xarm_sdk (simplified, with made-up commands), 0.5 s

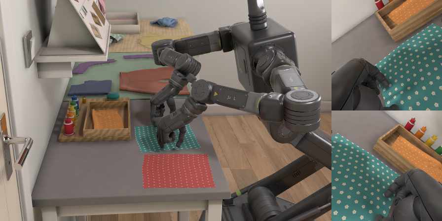R 430 125 795, -3 14 -99, 99 14 -1, 21, tips 15 23 124, 15 74 125, 6 43 74, -10 40 66, -22 39 59. L 422 298 795, -1 -14 -99, -100 4 1, 22, tips 15 -22 124, 15 -75 126, 6 -44 74, -10 -40 66, -21 -39 60. Base. Camera 579 1683 1478, -9 -92 -38, -99 10 0
right.set_servo_cartesian([430.5, 125.4, 794.9, -179.4, -8.5, 98.0])
right.set_gripper_position(182)
right.move_thumb(15.3, 23.2, 124.4)
right.move_index(14.9, 74.1, 125.4)
right.move_middle(6.5, 43.5, 73.9)
right.move_ring(-9.7, 40.2, 65.7)
right.move_little(-21.5, 39.3, 59.2)
left.set_servo_cartesian([421.7, 297.9, 795.2, 179.6, -7.8, -92.1])
left.set_gripper_position(194)
left.move_thumb(15.2, -22.2, 124.5)
left.move_index(15.0, -74.6, 125.9)
left.move_middle(6.1, -43.6, 74.1)
left.move_ring(-9.5, -40.3, 66.1)
left.move_little(-21.1, -38.8, 59.9)
base.move(0.0, 0.0, 0.0)

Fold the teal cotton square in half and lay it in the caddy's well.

right.set_servo_cartesian([424.2, 124.9, 792.3, -179.6, -8.3, 98.0])
right.set_gripper_position(12)
right.move_thumb(16.3, 37.6, 121.4)
right.move_index(16.9, 59.3, 122.6)
right.move_middle(6.0, 43.4, 71.0)
right.move_ring(-9.8, 40.6, 62.9)
right.move_little(-20.6, 39.3, 56.9)
left.set_servo_cartesian([415.5, 298.5, 792.5, 179.9, -7.9, -92.1])
left.set_gripper_position(0)
left.move_thumb(16.5, -38.1, 121.5)
left.move_index(17.1, -57.1, 122.2)
left.move_middle(6.1, -43.6, 71.6)
left.move_ring(-9.5, -40.3, 63.6)
left.move_little(-20.2, -38.8, 56.1)
base.move(-0.1, 0.0, 0.0)
